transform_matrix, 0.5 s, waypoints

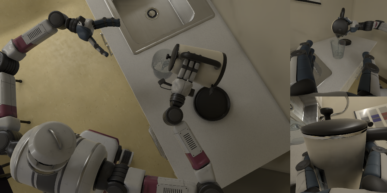R 657 -363 237, 100 1 -4, 4 -13 99, 123, tips 0 -76 144, 23 63 148, 0 65 147, -23 68 149. L 672 -16 226, 0 -100 -8, -100 1 -8, 126, tips 0 76 145, 23 -74 146, 0 -74 147, -23 -74 147. Camera 288 -296 1135, 20 6 -98, 31 -95 0
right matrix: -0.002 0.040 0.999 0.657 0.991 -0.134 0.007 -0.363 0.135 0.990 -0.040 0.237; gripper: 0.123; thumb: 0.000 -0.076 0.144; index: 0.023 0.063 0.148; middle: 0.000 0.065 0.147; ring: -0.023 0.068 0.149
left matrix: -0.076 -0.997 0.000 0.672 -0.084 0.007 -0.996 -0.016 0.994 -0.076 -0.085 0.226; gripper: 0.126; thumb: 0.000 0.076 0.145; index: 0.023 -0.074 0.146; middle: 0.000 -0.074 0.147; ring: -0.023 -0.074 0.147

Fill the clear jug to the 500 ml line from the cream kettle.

right matrix: -0.002 0.034 0.999 0.655 0.996 -0.087 0.005 -0.359 0.088 0.996 -0.034 0.242; gripper: 0.108; thumb: 0.000 -0.040 0.151; index: 0.023 0.047 0.150; middle: 0.000 0.049 0.149; ring: -0.023 0.056 0.152
left matrix: -0.077 -0.997 0.000 0.671 -0.084 0.007 -0.996 -0.015 0.993 -0.077 -0.084 0.227
